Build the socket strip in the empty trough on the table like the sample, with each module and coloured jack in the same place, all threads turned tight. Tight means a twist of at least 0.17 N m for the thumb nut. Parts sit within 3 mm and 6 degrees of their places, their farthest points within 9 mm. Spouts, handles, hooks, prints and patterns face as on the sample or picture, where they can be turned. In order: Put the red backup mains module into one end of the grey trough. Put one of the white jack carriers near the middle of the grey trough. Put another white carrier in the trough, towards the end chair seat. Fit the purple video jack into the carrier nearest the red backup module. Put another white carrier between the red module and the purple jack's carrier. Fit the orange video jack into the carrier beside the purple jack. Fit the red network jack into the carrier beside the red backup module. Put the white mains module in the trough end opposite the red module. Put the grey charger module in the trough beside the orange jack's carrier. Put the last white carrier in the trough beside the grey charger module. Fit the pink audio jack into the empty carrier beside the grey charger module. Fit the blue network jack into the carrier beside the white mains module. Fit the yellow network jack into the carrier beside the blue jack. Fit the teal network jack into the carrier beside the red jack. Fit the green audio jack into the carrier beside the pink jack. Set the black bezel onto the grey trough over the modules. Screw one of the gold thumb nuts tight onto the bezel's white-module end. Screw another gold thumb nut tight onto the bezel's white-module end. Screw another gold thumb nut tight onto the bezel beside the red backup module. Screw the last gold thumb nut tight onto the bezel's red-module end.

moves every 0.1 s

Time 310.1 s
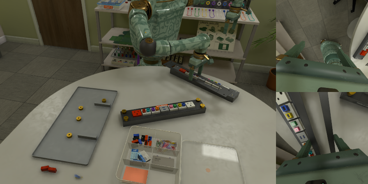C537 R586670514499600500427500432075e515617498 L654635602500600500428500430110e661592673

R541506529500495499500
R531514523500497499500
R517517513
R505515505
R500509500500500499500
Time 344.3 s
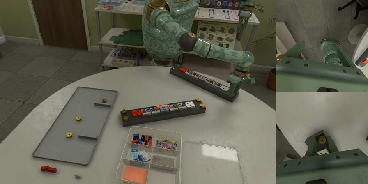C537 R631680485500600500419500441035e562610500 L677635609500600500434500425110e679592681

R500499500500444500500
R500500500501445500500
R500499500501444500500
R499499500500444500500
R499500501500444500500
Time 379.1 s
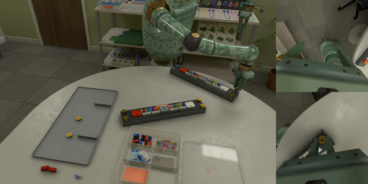C537 R640676493501600500527500404023e568613504 L677635609500600500434500425110e679591681

R500505501
R500505501
R499504501
R498504501
R498504500
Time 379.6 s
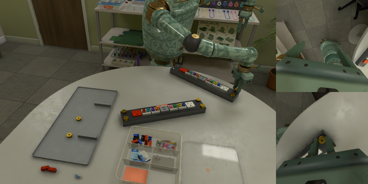C537 R640679494501600500527500404023e568614505 L677635609500600500434500425110e679591681

R499505500
R499506500
R499508500
R499500500
hold
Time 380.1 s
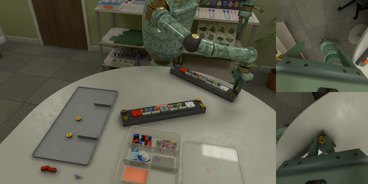C537 R640679494501600500527500404023e568614505 L677635609500600500434500425110e679592681

hold
hold
hold
hold
R499500500500515500500
R499500500500532500500
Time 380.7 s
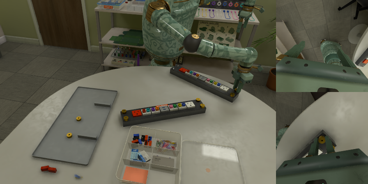C537 R640679494501600500519500402022e568614505 L677635609500600500434500425110e679591681

R499500500500546500500
R499500500500554500500
R499500500500559500500
R499499500500560500500
R499499500500560500500
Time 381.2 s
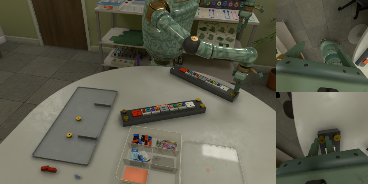C537 R640679494501600500428500430022e568617506 L678635609500600500434500425110e679591681

R499499500500560500500
R499499500500561500500e500500500
R499499500500561500500e500497499
R499499500500560500500
R499499500500560500500e499498499
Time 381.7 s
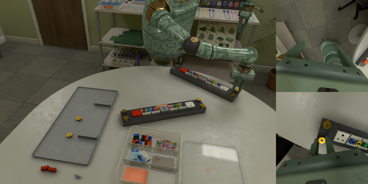C537 R640679494500600500406500535022e568619506 L678635609500600500434500425110e679591681

R499499500500560500500
R499499500500560500500e499498499
R499499500500560500500
R499499500500559500500
R499499500499552500500
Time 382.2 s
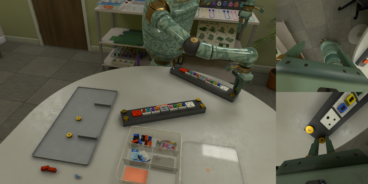C537 R640679494500600500490500599022e568619507 L678635609500600500434500425110e679592681

R499499500500541500500
R499499500500523500500
R499499500500508500500
hold
hold
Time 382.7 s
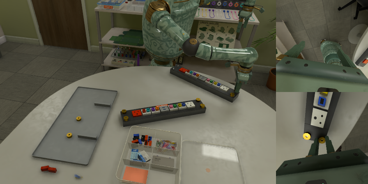C537 R640679494500600500529500596022e568621507 L678635609500600500434500425110e679592681

R499499501500485500513
R499499501500469500500
R499499501500456500500
R500499500500446500500
R500500500500442500500
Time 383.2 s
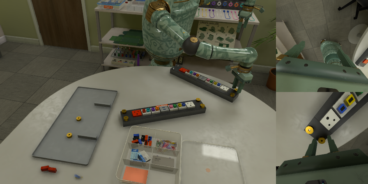C537 R640679494500600500469500595035e568618506 L677635609500600500434500425110e679592681

R500500500500443500500
R499499500500442500500
R499499500500442500500
R499500501500442500500
R500499501500442500500
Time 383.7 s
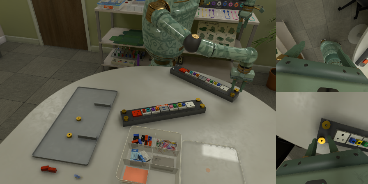C537 R640680494500600500402500518035e568614505 L677635609500600500434500425110e679592681

R500499500500442500500
R500499500500442500500
R499500500500442500500
R499499500500442500500
R499499500500443500500
